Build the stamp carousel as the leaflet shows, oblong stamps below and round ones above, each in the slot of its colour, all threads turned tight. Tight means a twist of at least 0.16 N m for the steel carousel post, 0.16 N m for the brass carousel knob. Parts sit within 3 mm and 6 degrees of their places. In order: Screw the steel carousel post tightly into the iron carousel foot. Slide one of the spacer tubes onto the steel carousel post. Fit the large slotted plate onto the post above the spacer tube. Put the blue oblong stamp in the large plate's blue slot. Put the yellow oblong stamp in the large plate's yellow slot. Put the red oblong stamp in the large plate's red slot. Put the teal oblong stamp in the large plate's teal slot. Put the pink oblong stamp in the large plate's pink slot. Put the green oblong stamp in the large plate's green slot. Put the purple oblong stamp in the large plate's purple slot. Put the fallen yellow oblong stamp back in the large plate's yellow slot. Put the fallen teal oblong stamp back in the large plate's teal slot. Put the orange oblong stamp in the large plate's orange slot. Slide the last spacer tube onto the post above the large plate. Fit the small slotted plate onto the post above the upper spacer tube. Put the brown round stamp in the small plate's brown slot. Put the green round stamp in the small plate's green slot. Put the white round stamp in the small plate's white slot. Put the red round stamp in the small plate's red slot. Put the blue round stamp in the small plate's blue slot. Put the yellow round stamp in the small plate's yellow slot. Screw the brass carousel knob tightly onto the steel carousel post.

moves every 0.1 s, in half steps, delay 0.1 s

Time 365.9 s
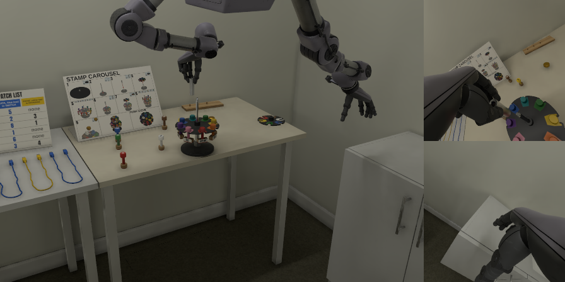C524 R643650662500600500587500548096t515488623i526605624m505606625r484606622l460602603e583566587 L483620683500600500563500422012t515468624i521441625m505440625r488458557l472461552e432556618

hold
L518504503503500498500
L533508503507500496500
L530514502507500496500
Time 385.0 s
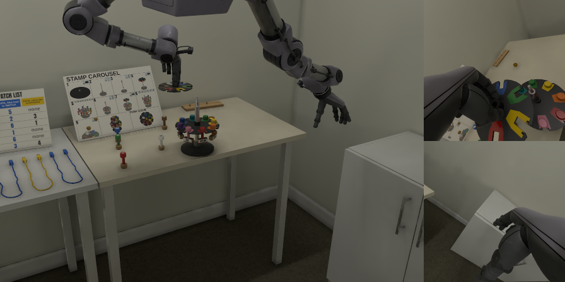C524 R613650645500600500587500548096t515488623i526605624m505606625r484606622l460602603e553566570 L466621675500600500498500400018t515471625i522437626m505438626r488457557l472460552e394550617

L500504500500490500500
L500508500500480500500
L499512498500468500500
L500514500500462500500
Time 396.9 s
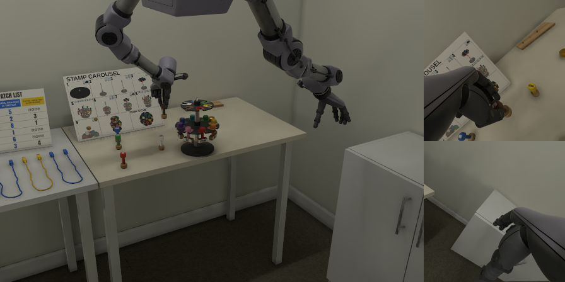C524 R613650645500600500587500549096t515488623i526605624m505606625r484606622l460602603e553566570 L450657714499600501537501407018t515472625i522439625m505439625r488458559l473461553e412565644

L522448408499514498500
L528454406499514498500
L538460404499512498500
L546468404500512500500
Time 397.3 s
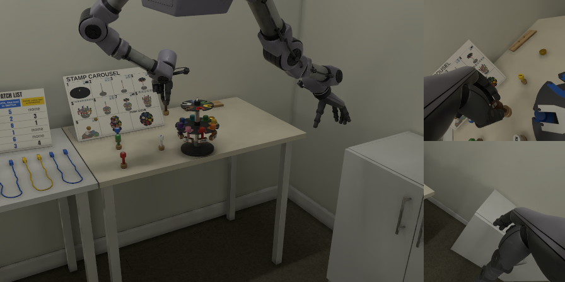C524 R613650645500600500587500549096t515488623i526605624m505606625r484606622l460602603e553566570 L455646693500600500528500404018t515472625i522439625m505439625r488458559l473461553e402559632

L554476406500514500500
L559484407499514498500
L555490422499512498500
L546494438500508500500
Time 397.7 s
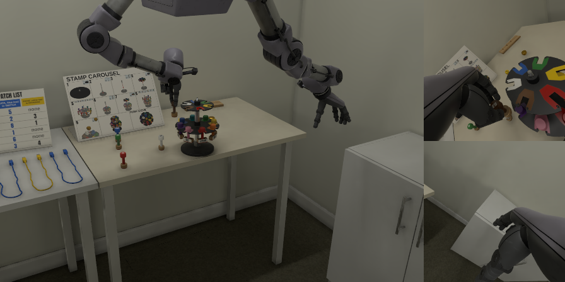C524 R613650645500600500587500548096t515488623i526605624m505606625r484606622l460602603e553566570 L465641676499600500520500402018t515472625i522439625m505439625r488458559l473461553e407563608

L532496461500506500500t500495499m500503499l500500501
Li500501500r500500501
L502500499
Ll500500501
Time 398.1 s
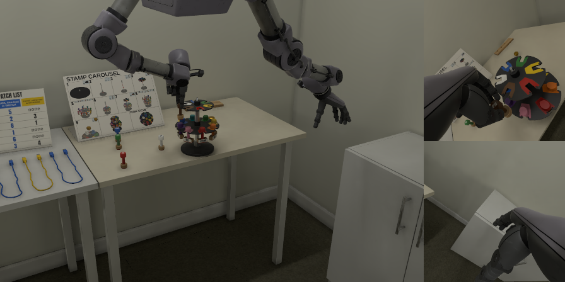C524 R613650645500600500587500548096t515488623i526605624m505606625r484606622l460602603e553566570 L472640667499600500515500401018t515472625i522439625m505438626r488458559l473461554e414565595

L499500498499500498500t499496499r500500501
hold
L502500503502500499500
L513502513503500498500
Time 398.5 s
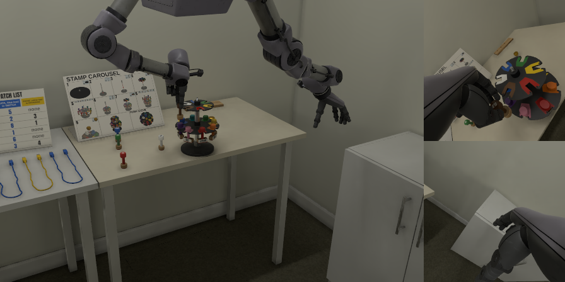C524 R613650645500600500587500548096t515488623i526605624m505606625r484606622l460602603e553566570 L472640667500600500515500401018t515472624i522439626m505438626r488458560l473461554e414565595

L524504523503500498500
L526504526
L523502525
L521504522
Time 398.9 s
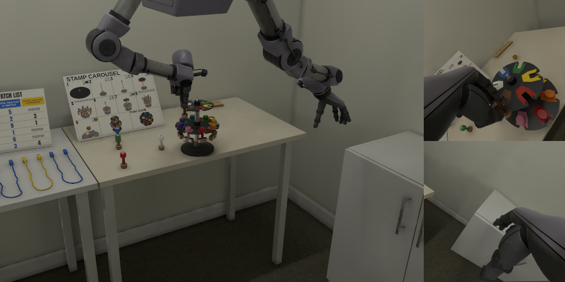C524 R613650645500600500587500548096t515488623i526605624m505606625r484606622l460602603e553566570 L476641671501600502515502401018t515472624i522439626m505438626r488458560l473461554e417568598

L516506518t501495499i500501499
L511508510
L504510502t501497499m500502499
L500508500t500499500i500500501m500501500
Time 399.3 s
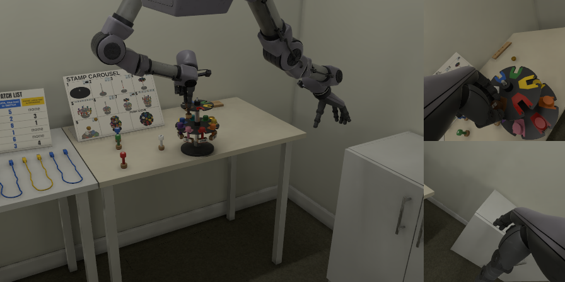C524 R613650645500600500587500548096t515488623i526605624m505606625r484606622l460602603e553566570 L479642674501600502515502401018t515472624i522439625m505438626r488458560l473461554e419571602

Lt499500500m500499500
Lt499501500i500499500
L500500500m500499500
Lt500502500i500498500m500499500
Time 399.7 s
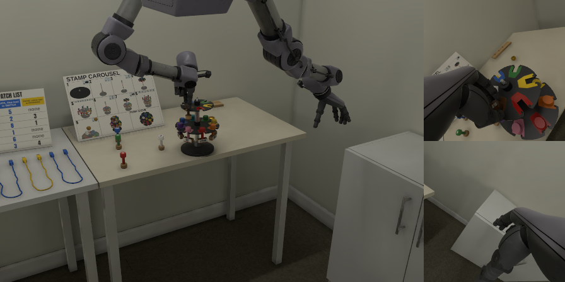C524 R613650645500600500587500548096t515488623i526605624m505606625r484606622l460602603e553566570 L479643674501600502515502401020t515473625i522439626m505437626r488458560l473461554e420571602

Lt500504500i500496500m500497500
Lt500506500i501491500m500492500r500501502l500501502
Lr500501504l500501503
Lt501502500r500501504l500501504
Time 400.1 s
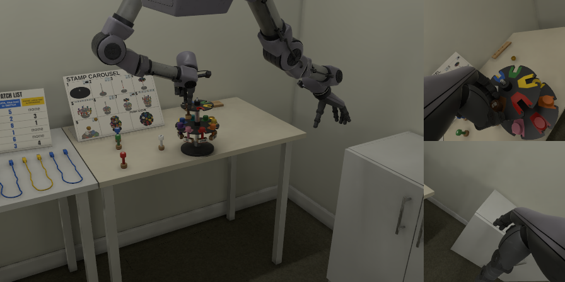C524 R613650645500600500587500548096t515488623i526605624m505606625r484606622l460602603e553566570 L479643674501600502515502401031t514478625i522433625m505432626r489459561l473462555e420571602

Lt501499500m500498499r500501504
Li500499500l500500502
Lt500499500
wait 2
L500476500
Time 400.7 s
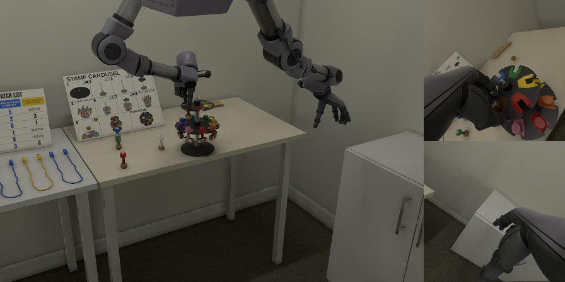C524 R613650645500600500587500548096t515488623i526605624m505606625r484606622l460602603e553566570 L479643674501600502515502401034t515478625i523429625m505429625r489460566l473462559e420571602

L498454504
L482460528
L465482556
L448504578
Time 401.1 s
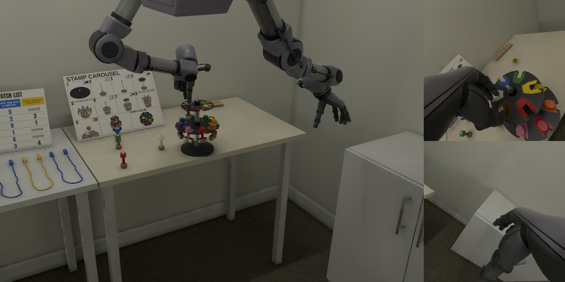C524 R613650645500600500587500548096t515488623i526605624m505606625r484606622l460602603e553566570 L478637676501600502515501401035t515478625i523429625m505429625r489460566l473462559e416570605

L445520585498500501500
L441526590
L445524588498498501500
L450522575
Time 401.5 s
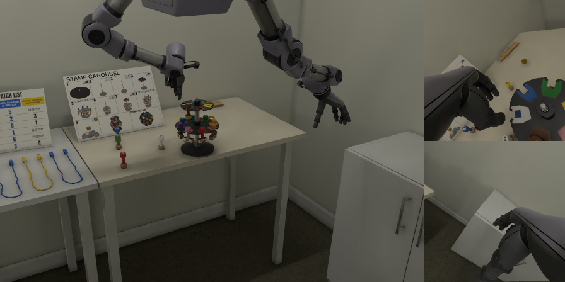C524 R613650645500600500587500549096t515488623i526605624m505606625r484606622l460602603e552566570 L467639694501600501515501401035t515478625i523429625m505429625r489460566l473462559e404561630

L465516556
L481508529
hold
hold
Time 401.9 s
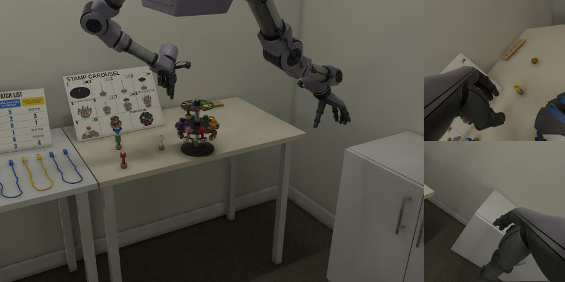C524 R613650645500600500587500548096t515488623i526605624m505606625r484606622l460602603e553566570 L459643706501600500516500401035t515478625i523429625m505429625r489460566l473462559e401555644

hold
hold
hold
B497501500
B488502500
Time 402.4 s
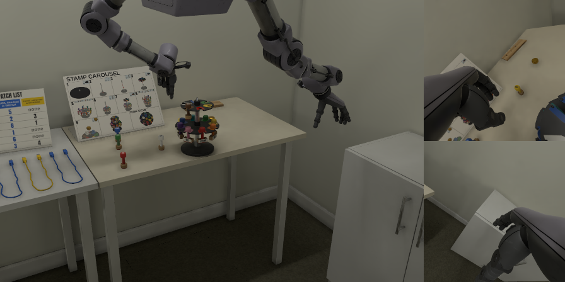C524 R613650645500600500587500548096t515488623i526605624m505606625r484606622l460602603e553566570 L459643706500600500516500401035t515478625i523429625m505429625r489460566l473462559e401555644

B476503500
B463505500
B452507500
B443508500
